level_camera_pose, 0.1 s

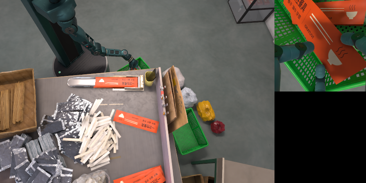R 74 1660 917, 29 94 -16, -83 33 45, 55, tips 0 -20 148, 40 23 153, -35 20 153. Camera 1862, 5 92 38, 100 -5 0
R518915479529594484417533545055t500500500i500500500m500500500

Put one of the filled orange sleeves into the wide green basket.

R518915479529594484417533545040t500499500i479488494m518489494
